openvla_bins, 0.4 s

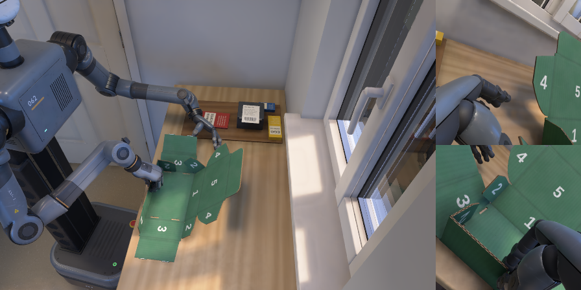R -248 148 1241, -11 67 74, 99 8 7, 0, tips 16 35 124, 24 49 124, 6 48 122, -13 46 120. L -60 3 1363, -18 95 -26, -98 -18 1, 96, tips 17 13 122, 29 -102 125, 6 -107 125, -18 -107 121. Base. Camera 1896, 0 -67 -74

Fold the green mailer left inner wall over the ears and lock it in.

128 128 128 128 128 128 0 128 128 128 128 128 128 128 128 128 128 128 128 128 151 94 98 100 174 255 128 128 128 128 128 128 128 128 128 128 128 128 128 128 128
